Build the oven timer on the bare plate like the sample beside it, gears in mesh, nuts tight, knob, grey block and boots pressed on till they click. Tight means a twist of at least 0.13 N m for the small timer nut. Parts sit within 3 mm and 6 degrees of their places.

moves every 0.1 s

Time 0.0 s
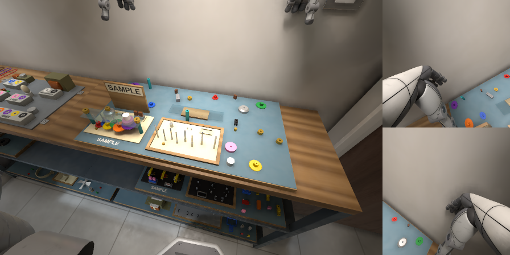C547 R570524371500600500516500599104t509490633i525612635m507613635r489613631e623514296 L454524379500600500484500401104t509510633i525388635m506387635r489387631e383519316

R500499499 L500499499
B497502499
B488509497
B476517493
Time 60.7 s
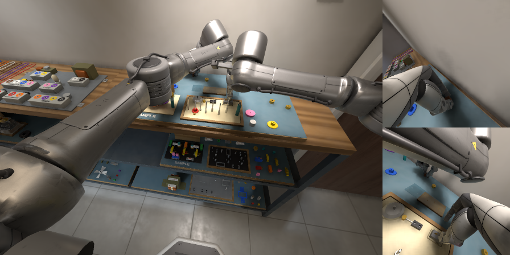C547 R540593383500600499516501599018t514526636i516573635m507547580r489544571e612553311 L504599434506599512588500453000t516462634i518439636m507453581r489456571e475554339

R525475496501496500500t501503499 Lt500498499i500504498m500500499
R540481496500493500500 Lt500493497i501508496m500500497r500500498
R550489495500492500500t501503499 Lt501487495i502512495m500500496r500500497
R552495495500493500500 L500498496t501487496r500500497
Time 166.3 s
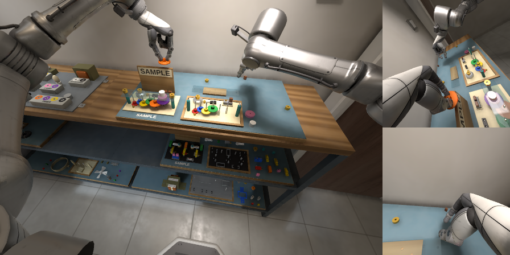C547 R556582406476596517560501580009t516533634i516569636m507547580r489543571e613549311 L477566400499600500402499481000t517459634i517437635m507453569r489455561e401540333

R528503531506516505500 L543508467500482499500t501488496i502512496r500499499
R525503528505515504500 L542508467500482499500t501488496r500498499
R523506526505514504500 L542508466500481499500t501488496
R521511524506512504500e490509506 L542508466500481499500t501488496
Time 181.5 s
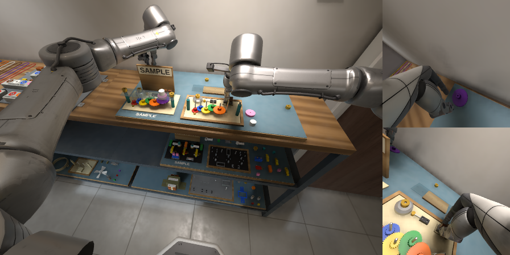C547 R537593378500600500517500598001t516538634i517561636m507549568r489546560e612545311 L451591440500600500577500437011t515469635i517430636m507453580r489456571e428546343

R501492498t499493500i499507500m500499503r500499503
R501486499t499494500i499507500m500499504r500499506
R500486502t500497500m500499508r500499506
R500491506m500500505r500499506
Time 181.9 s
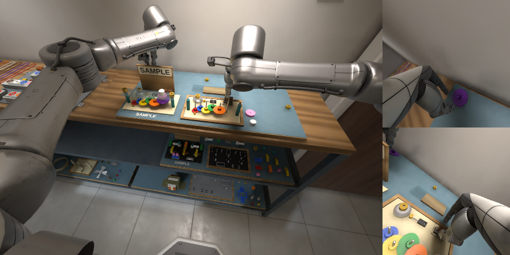C547 R537589379500600500517500598010t515532634i517568636m507547574r489545566e612543311 L451591440500600500577500437011t515469635i517430636m507453580r489456571e428546343

R501497508t500501500m500501504r500499505
R501502508m500500502r500499504
R501505505m499500502
R500507501m499500502r500499501e499503501
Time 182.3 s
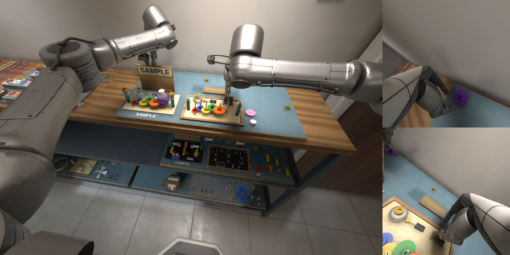C547 R537589382500600499517501598009t516532634i517569636m507548577r489544571e611544312 L451591440500600500577500437011t515469635i517430636m507453580r489456571e428546343

R500510499m500500502
R500513498m500500502
R501518499
R501521500m500500502
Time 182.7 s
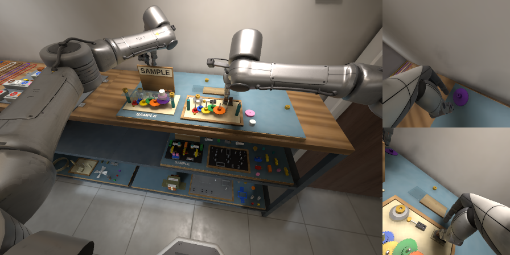C547 R537591383500600500517500599008t516534634i517569636m507548579r489543571e611545313 L451591440500600500577500437011t515469635i517430636m507453580r489456571e429547344

R501521501
R501521501t500498501
hold
Rt500497502
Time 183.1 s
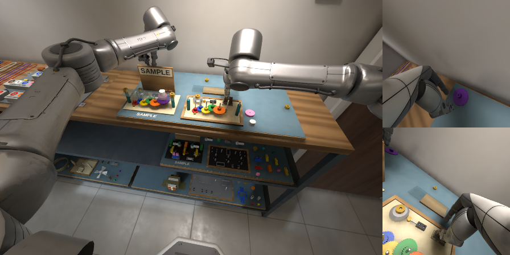C547 R537591384500600499517501599008t516533633i517569636m507547580r489543571e611545314 L451591441500600500577500437011t515469635i517430636m507453580r489456571e430547345

R501521500 L501501502
R501522500 L502504507
R501524500 L504508512
Rt499497503 L504512513500500500500
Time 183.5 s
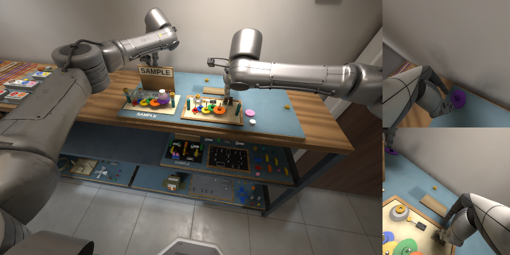C547 R537591384499600499517501599008t516533633i517569636m507548580r489543571e611545314 L452593444500600500577500437011t515469635i517430636m507453580r489456571e434548346

R501523500 L503515511t501497500i500503500
R501515500 L502516507t501494500i500506500
R501507500t499496502 L501514503t501494500i500506500
R501502500 L500508501t501494500i501507500
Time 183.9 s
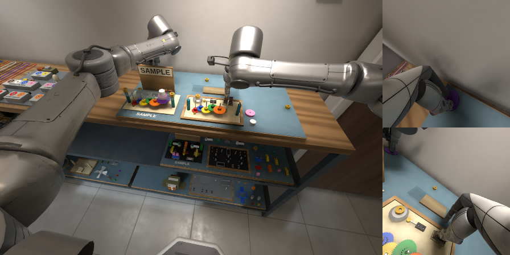C547 R537591383500600498517502598010t515532635i517569636m507548580r489543571e611544313 L452599445500600499577500437003t516463635i517436636m507453580r489456571e439551345

R501496498 Lt501495500i501506500
R503486496 L500499497t500499500i501506500
R507477494e506484495 Lt500496499i500503499
R518472489t501501499e516481488 Lt501491497i501507497m500500499r500500499
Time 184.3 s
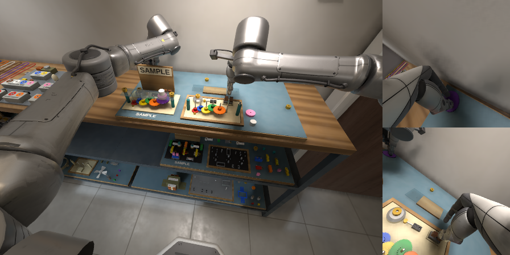C547 R540584381500600500517500598012t515530636i517569636m507548580r489543571e612541311 L452599445500600500577500437001t516463635i517438636m507453580r489456571e438551344

R530472484t501502499 L500498497t502486495i502512495m500500496r500500497
R539477480 L502489495500501500500t502485495i503514495
R542483479t500501499 L506479492500502500500t501486496m500500497r500500497
R544485478 L516474482500507500500t501487496i502514495m500500497r500500497
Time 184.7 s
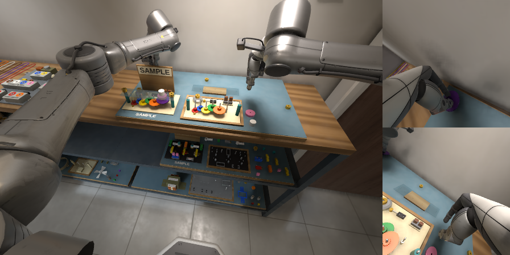C547 R556576373500600500517500598009t516532634i517569636m507548580r489543571e625535301 L454594443500600500576500435000t517461634i519439636m507453576r489456567e435549344

R543487478 L527476472500511500500t501487496m500500497r500500497e475487496
R543487478500499500500 L533482465500514500500t501486496m500500497r500500497
R543488478e528491462 L536488463499516499500t501486496m500500497r500499497
R543489479 L538492462499516499500t501486496m500500497r500499497
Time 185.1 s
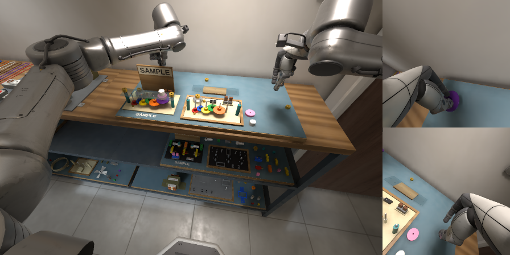C547 R574571365500600501516499599009t516532634i517569636m507548580r489543571e638532285 L468587429500600500560500420000t517461635i518439636m507452572r489456563e423545342

R540491480 L539493462499516499500t501486495m500500497r500499497
R532496484 L539494462499516500500t501486495m500500497r500499498
R522501489 L538494462499517500500t501486495m500499497e497497499
R510502494 L538494462499517499500t501486496r500498499e500497500
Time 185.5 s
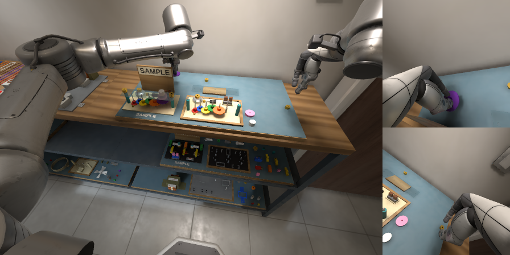C547 R586570359500600500517500599009t516532634i517569636m507548580r489543571e646530271 L484585414499600501540501408000t517461634i518439636m507452568r489454561e419544341

L538493462499516499500t501486496e504498501
R499499499 L538494461499516499500t501486496e505498501
L538494461499517500500t501486495
L538493462499517500500t501486495
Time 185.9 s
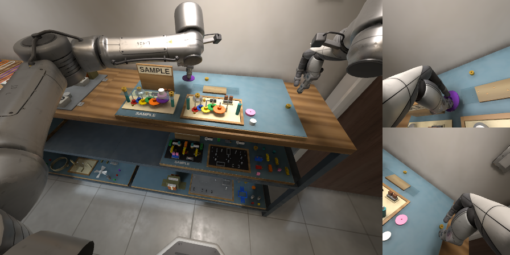C547 R587569359500600500517500599009t516532634i517569636m507548580r489543571e646530270 L501581398499600501517501401000t517461635i518439636m507451568r489453560e420542341

L539492462499516500500t501486495
L538493462499516499500t501486496
L538493462499516499500t501486496
L537493462499516500500t501486496e519496504
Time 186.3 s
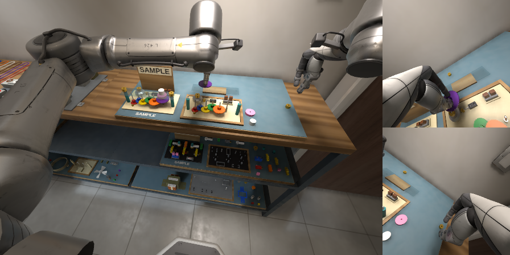C547 R587569359500600500517500599009t516532634i517569636m507548580r489543571e646530270 L515579384500600500497500400000t517461635i518439636m507451568r489453560e426541343

L538494462499516500500t501486495e520496504
L537496462499517499500t501486495e521498503
L534500464500516499500t501486495e521500502
L526505473500511500500t501486496e518503502
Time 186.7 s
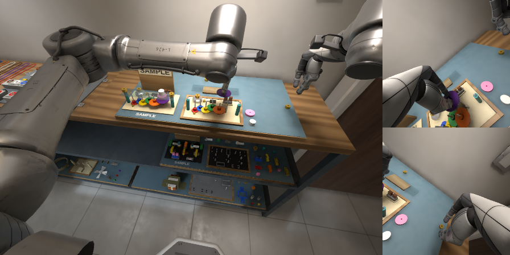C547 R587569359500600500517500599009t516532634i517569636m507548580r489543571e646530270 L532578367500600501471500404000t517461634i518439636m507451568r489453560e435540344

L516510483499507500500t501486496
L506508492t501486496
L501503497500501499500t501486495
Lt501486495
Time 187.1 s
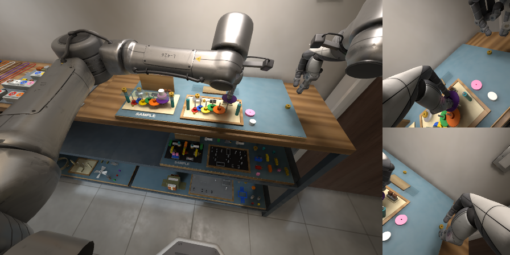C547 R587569359500600500517500599009t516532634i517569636m507548580r489543571e646530270 L536581364500600500467500406000t517461635i518439636m507451568r489453560e438541344

Lt501486495
Lt501486496
Lt501486496
L498499500t501486496
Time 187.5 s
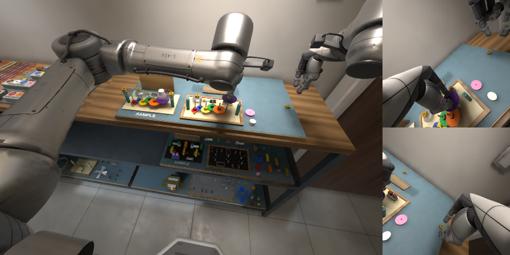C547 R587569359500600500517500599009t516532634i517569636m507548580r489543571e646530270 L536581364500600500467500406000t517461635i518439636m507451568r489453560e438542345

L497499500t501486496
Lt501486495
hold
hold
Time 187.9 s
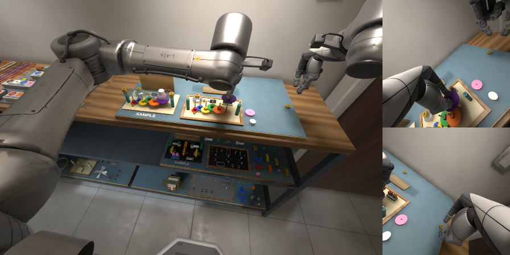C547 R587569359500600500517500599009t516532634i517569636m507548580r489543571e646530270 L535581365500600500467500406000t517461635i518439636m507451568r489453560e437542345

Rt500499500i500502500 Lt501486496
Rt498490502i499513502 Lt501487496
Rt496475502i499528502 Lt501486496
Rt494465500i499536499 Lt501486496
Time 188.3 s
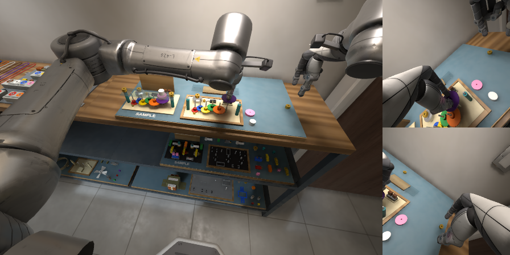C547 R587569359500600500517500599037t513516637i516590638m507548581r489543571e646530270 L535581364500600500467500406000t517461635i518439636m507451568r489453560e437542345

Rt495468497i500529497 Lt501486496
Ri501516497 Lt501486495
hold
hold
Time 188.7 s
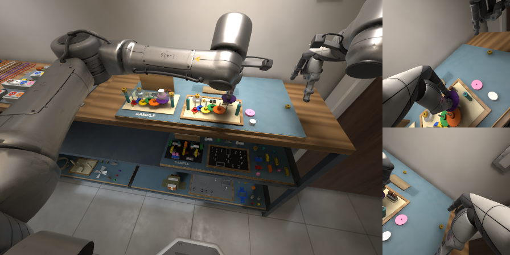C547 R587569359500600500517500599073t509491633i516612634m507548581r489543571e646530270 L535581364500600500467500406000t517461635i518439636m507451568r489453560e437542345

hold
L499501500
L499502500
L499502500
